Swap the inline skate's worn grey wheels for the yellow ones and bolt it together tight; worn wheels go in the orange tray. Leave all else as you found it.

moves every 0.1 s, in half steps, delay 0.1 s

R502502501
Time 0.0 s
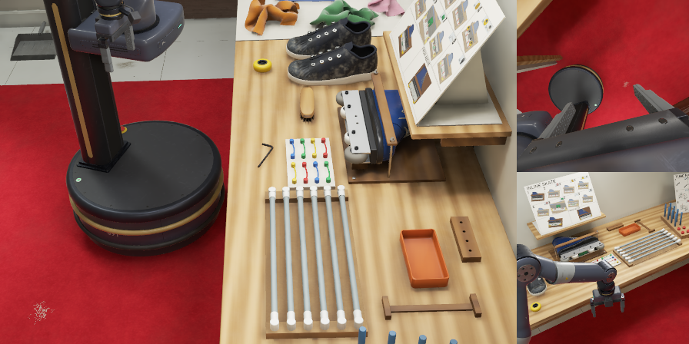C539 R397740667500600499466499406110e393637739

B500499501
B502495502
B504490503
B506484504
B508479505
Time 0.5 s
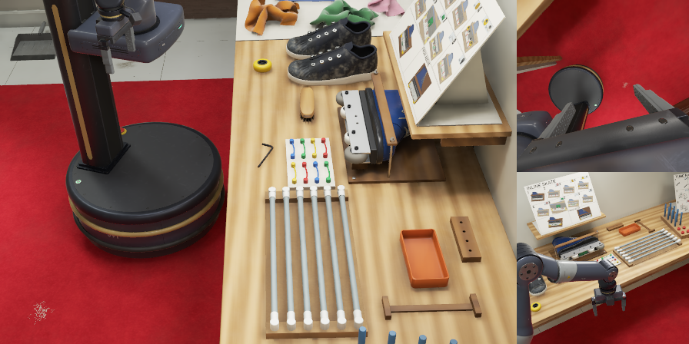C539 R398740664500600499466499406110e393637736

B510474506
B512469507
B514465509
B516460510
B517456511
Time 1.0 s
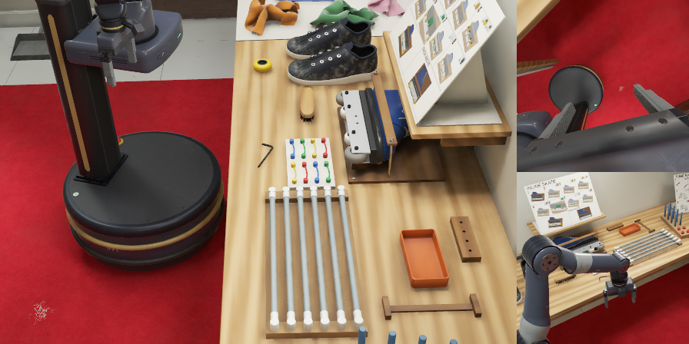C539 R402740648500600499469499405110e395637720

B519452512
B520450513
B522445514
B523443514
B524440515
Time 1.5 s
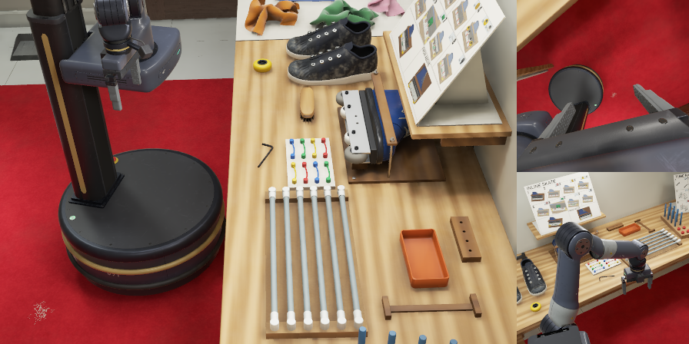C539 R409740619500600499474499404110e398637693

B525438516
B526435517
B526434517
B527434517
B528432517
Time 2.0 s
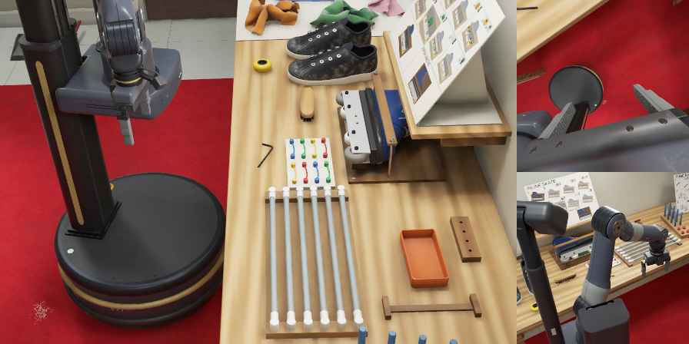C539 R421740584500600499480499402110e405637657

B527432517
B527432517
B527433517
B527432518
B527434517
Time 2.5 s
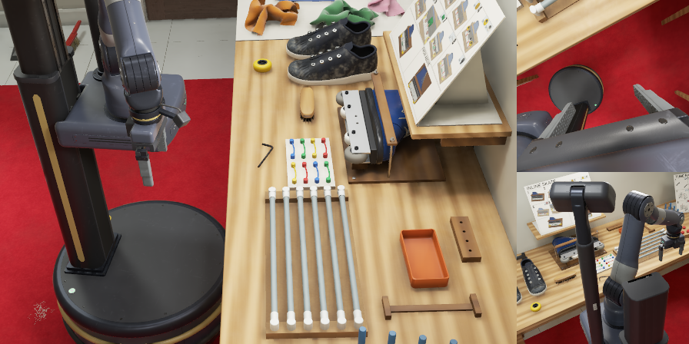C539 R436740547500600499486499401110e415637619

B526436516
B525438516
B524439515
B523443514
B522446514
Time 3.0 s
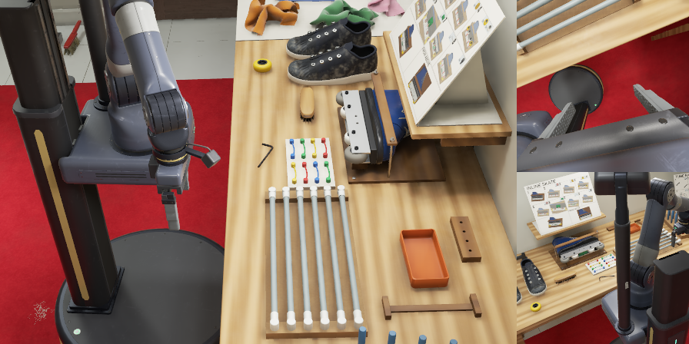C539 R451740513500600499492499400110e426637584

B520449513
B518454512
B517457511
B516461510
B513466509
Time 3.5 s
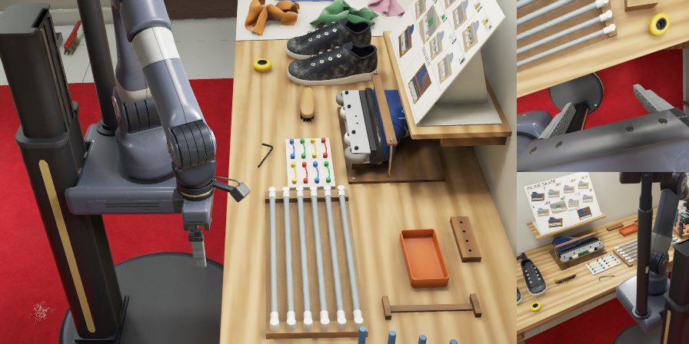C539 R464741489500600499497499400110e437637557

B512469508
B510475506
B508480505
B505485504
B504490503
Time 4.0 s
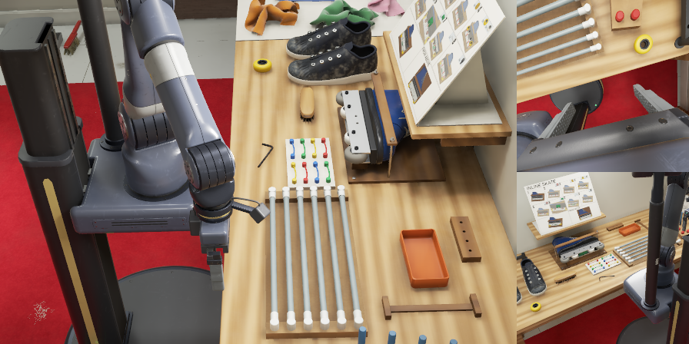C539 R472740476500600499500499400110e443637542

B502495501
hold
hold
hold
hold
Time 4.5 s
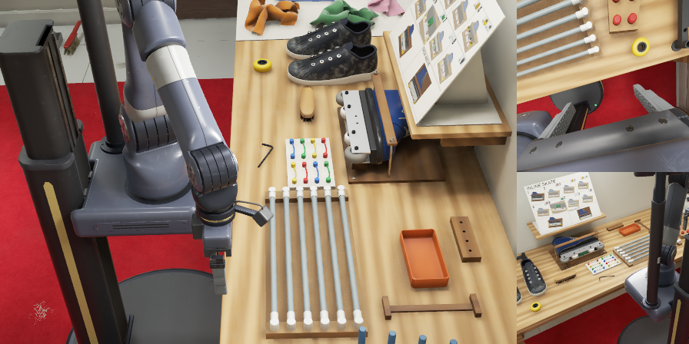C539 R473740475500600499500499400110e444637540

R502502507500500500460
R505502516500500500460
R509504524500500500460
R515504534500500500460
R524504555500500500460
R530508577500500500460
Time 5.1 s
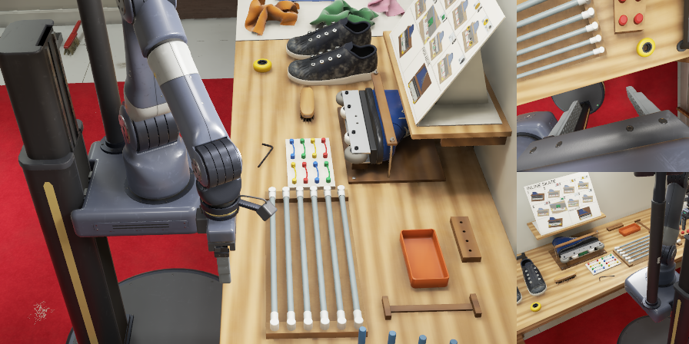C539 R475741479500600499500499400082e444636543

R536508589500500500460
R538508596500500500461
R540508597
R542508598
R540508600
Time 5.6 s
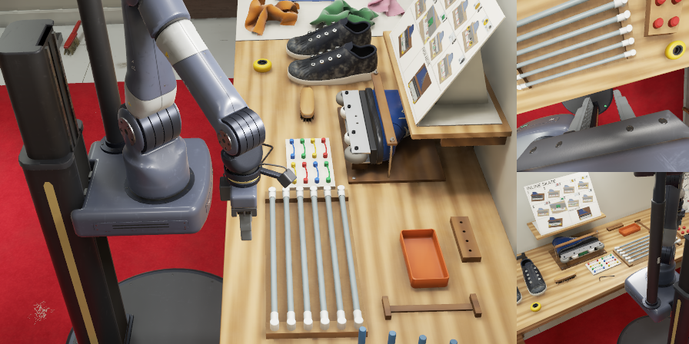C539 R485742504500600499500499400037e442633555

R539510599
R542510598
R542508598
R542508601
R542510598
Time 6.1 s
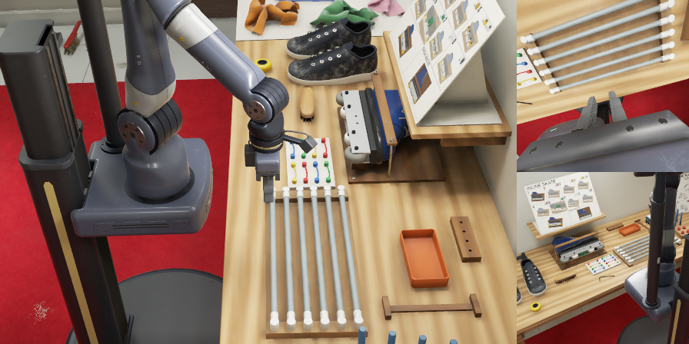C539 R496744531500600499500499400025e441632563

R542510598
R542508598
R542508598
R542510598
R542510598
